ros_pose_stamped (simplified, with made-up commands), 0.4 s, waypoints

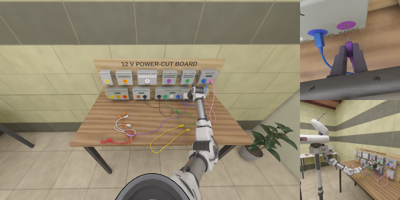R 940 -270 868, 57 5 -82, 6 -100 -1, 13. Base. Camera 255 5 1434, 76 4 -65, 6 -100 0
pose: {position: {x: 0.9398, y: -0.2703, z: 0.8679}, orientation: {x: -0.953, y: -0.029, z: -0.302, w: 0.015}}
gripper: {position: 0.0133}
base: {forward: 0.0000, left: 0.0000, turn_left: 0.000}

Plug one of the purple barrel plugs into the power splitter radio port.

pose: {position: {x: 0.9406, y: -0.2695, z: 0.8702}, orientation: {x: -0.951, y: -0.028, z: -0.308, w: 0.015}}
gripper: {position: 0.0003}
base: {forward: 0.0004, left: -0.0004, turn_left: 0.000}
